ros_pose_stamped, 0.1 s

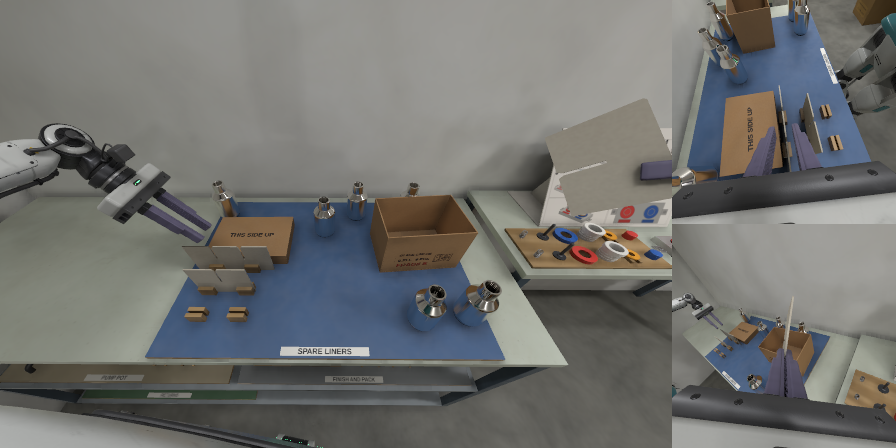R 491 -389 1162, 48 70 -53, 59 -71 -40, 2. L 465 391 939, 6 -58 -81, -99 -14 2, 30. Base. Head 9 45. Camera 150 13 1333, 70 11 -71, 15 -99 0
right_pose: {position: {x: 0.4912, y: -0.3890, z: 1.1618}, orientation: {x: -0.850, y: -0.207, z: -0.361, w: 0.323}}
right_gripper: {position: 0.0017}
left_pose: {position: {x: 0.4648, y: 0.3910, z: 0.9388}, orientation: {x: 0.720, y: -0.622, z: 0.225, w: 0.210}}
left_gripper: {position: 0.0300}
base: {forward: 0.0000, left: 0.0000, turn_left: 0.000}
head: {pan: 0.154, tilt: 0.787}

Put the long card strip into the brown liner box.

right_pose: {position: {x: 0.4915, y: -0.3891, z: 1.1619}, orientation: {x: -0.850, y: -0.207, z: -0.361, w: 0.323}}
right_gripper: {position: 0.0002}
left_pose: {position: {x: 0.4653, y: 0.4060, z: 0.9249}, orientation: {x: 0.724, y: -0.623, z: 0.222, w: 0.194}}
